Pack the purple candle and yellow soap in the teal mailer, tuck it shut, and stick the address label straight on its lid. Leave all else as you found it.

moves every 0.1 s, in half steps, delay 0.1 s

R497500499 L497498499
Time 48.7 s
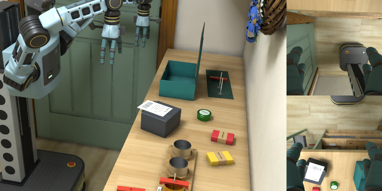C527 R478636600500600500518500598112t519434631i519566631m481566631r481434631e410607573 L508659714500600500483500402112t519566631i519434631m481434631r481566631e444624752

L497500499
Re501496497 Le503496501
Re501488494 Le502492503
Re499482491 Le501486506
R497500499e497474488 Le503480508
R497502499e498468485 Le502476511
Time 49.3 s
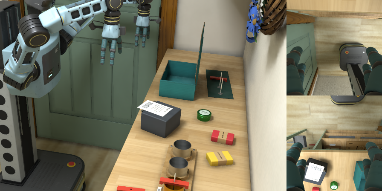C527 R478636600500600500518500598112t519434631i519566631m481566631r481434631e410604572 L508659714500600500483500402112t519566631i519434631m481434631r481566631e444622753

Re497462483 Le503470512
Re498458482 L497500499e503466512
Re498456482 Le503464512
Re498454482 Le503462512
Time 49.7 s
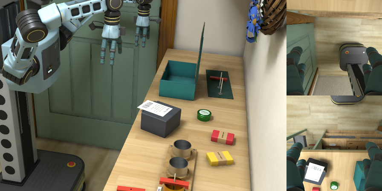C527 R478637600500600500518500598112t519434631i519566631m481566631r481434631e409598570 L508659714500600500483500402112t519566631i519434631m481434631r481566631e445617755

Re501452483 Le503462512
Re502452485 Le505460511
R497498499e502452485 Le505460511
Re503454486 Le505462508
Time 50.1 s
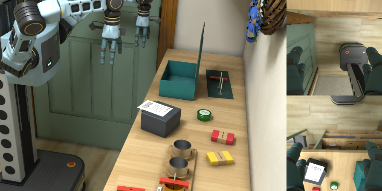C527 R478637600500600500518500598112t519434631i519566631m481566631r481434631e409590567 L508659714500600500482500402112t519566631i519434631m481434631r481566631e445611757

Re504456488 Le505464508
Re504462491 L497498499e504468507
Re505468492 Le505472504
R497498499e503474493 Le504476502
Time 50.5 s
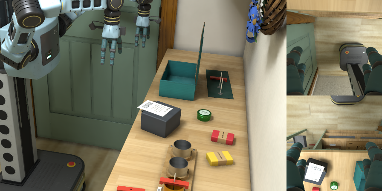C527 R478637600500600500518500598112t519434631i519566631m481566631r481434631e409584565 L508659714500600500482500402112t519566631i519434631m481434631r481566631e445606758

Re504480495 L497496499
L497496499
hold
hold
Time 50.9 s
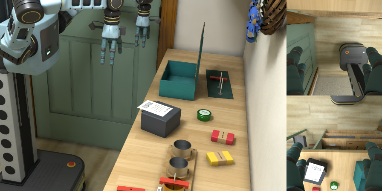C527 R478637600500600500518500598112t519434631i519566631m481566631r481434631e409581564 L508659714500600500483500402112t519566631i519434631m481434631r481566631e446603759

hold
hold
B505497502
B514492507
B525486512
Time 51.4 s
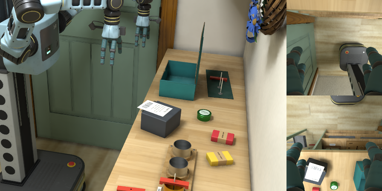C527 R479636600500600500517500599112t519434631i519566631m481566631r481434631e413581563 L509659714500600500483500401112t519566631i519434631m481434631r481566631e447603757

B535480516
B543475520
B549472523
B553470525
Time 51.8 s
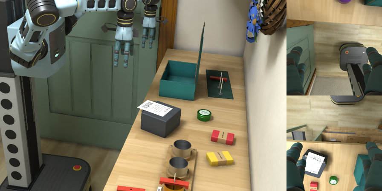C527 R500637592500600500511500599112t519434631i519566631m481566631r481434631e434581552 L522659708500600500489500401112t519566631i519434631m481434631r481566631e457603748

B555469526
B554470526
B551472524
B546475521
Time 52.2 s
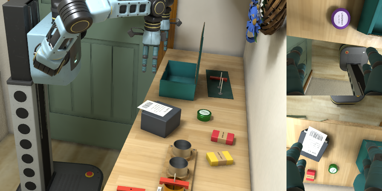C527 R522637586500600500504500600112t519434631i519566631m481566631r481434631e462581541 L537659703500600500496500400112t519566631i519434631m481434631r481566631e471603738

R494496501 B538478518
B529483514
B519489509
B508495504
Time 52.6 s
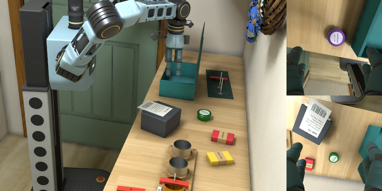C527 R540637581500600500499500600112t519434631i519566631m481566631r481434631e479581535 L549659700500600500501500400112t519566631i519434631m481434631r481566631e479603733

hold
hold
hold
hold
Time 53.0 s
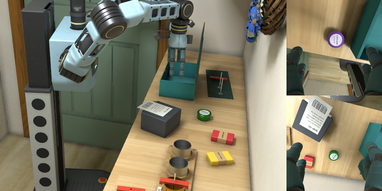C527 R539636582500600500499500600112t519434631i519566631m481566631r481434631e480581535 L548659700500600500501500400112t519566631i519434631m481434631r481566631e479603732

hold
hold
hold
hold
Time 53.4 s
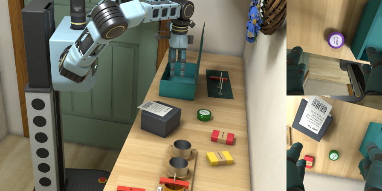C527 R540636582500600500499500600112t519434631i519566631m481566631r481434631e480581535 L549659700500600500501500400112t519566631i519434631m481434631r481566631e479603732

hold
hold
R504504488499490498500t500504500i500496500m500496500r500504500e510514486 L499500498500496500500t500495500i500505500m500505500r500495500
R512510474501476497500t500512500i500488500m500488500r500512500e519530469 L499500498500490500500t500488500i500512500m500512500r500488500e506508501
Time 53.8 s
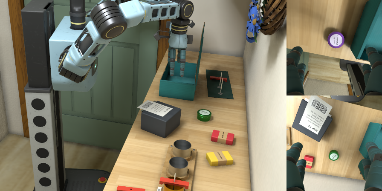C527 R541636582500600500498500600112t519435631i519565631m481565631r481435631e480581534 L549659700500600500502500400112t519565631i519435631m481435631r481565631e479603732

R526520451500452496500t500512500e528554447 L499502498500480500500t500488500i500512500m500512500r500488500e508514505
R539530431500430493500t500511500i500489500m500489500r500511500e533574432 L501502497500472500500t500489500i500511500m500511500r500489500e509522506
R549536413499414491500t500511500i500489500m500490500r500510500e526578432 L501506497500462500500t500489500i500511500m500511500r500489500e511526507
R555542402498404489500t500501500i500499500m500499500r500501500 L501506497500454500500t500493500i500507500m500507500r500493500e511528507
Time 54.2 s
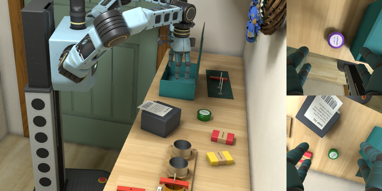C527 R545640575502600500472500596088t519449631i519553632m481553632r481447632e484591525 L549659700500600500512500401087t519551631i519448631m481448631r481552631e480606733

R555542400495398489500t500503500i500494500m500494500r500506500 L501506497500450500500t500497500i500506500m500506500r500494500
R554542401494394487500t500504500i500497500m500497500r500503500 L501506497500448500500t500497500
R552542402492394486500t500504499 L501506497500448500500t500499500i500501500m500501500r500499500
R550542406490394485500t500503500i500497500m500497500r500503500 L502506496502448499500t500495500i500507500m500507500r500493500
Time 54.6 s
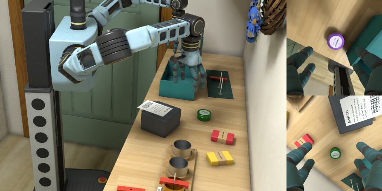C527 R555647558508600502422505562076t519455631i519547632m481547632r481453632e485600517 L550661700500600500541500409074t519545631i519454631m481454631r481546631e481608734

R548542407489394486500t500503500i500494500m500494500r500506500 L502508496502448499500t500498500i500502500m500502500r500497500
R545540410487394487500t500501500i500498499m500497499r500503499 L503508498500446500500t500496500i500506500m500506500r500494500
R543538414486394485500t500504500i500496500m500496500r500504500e496532479 L502510499500446500500t500501500i500499500m500499500r500501500
R541538418483394485500t500499500i500501500m500501500r500499500 L502510499500446500500
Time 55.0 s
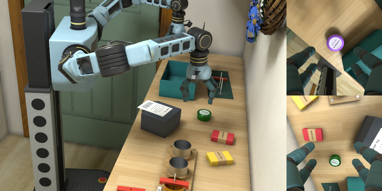C527 R562653545513599503402513516070t519457631i519543631m481543631r481457631e485607512 L550662699500600500563500422066t519541631i519459631m481459631r481541631e482608733

R537536420483394485500i500501500m500501500r500499500 L501514497500448500500e511510498
R535536424482394486500 L501516497500450500500e512516500
R533534425482394486500 L501526497500454500500
R531534429480394487500 L502536499500462500500
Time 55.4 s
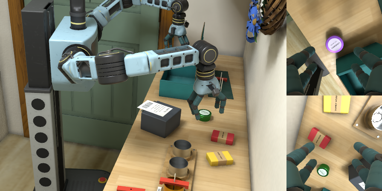C527 R568659533519598504411519459071t519456631i519544631m481544631r481456631e484612510 L551664699500600500582500443070t519543631i519457631m481457631r481543631e482610733

R528532431479394489500 L500552500500476500500
R525532435476394491500 L498562501
R523530439477394493500 L497570499
R522530441475396494500 L498572501500498500500
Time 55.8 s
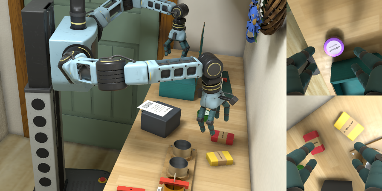C527 R573664522521598505448515416071t519456631i519544631m481544631r481456631e485616509 L551672699500600500589500454070t519543631i519457631m481457631r481543631e484613734

R518528446477398493500 L498570501
R514526451478406495500e515512509 L498564501e509530504
R511520460482422494500e514508508 L497552499
R507514470486442497500 L496540500
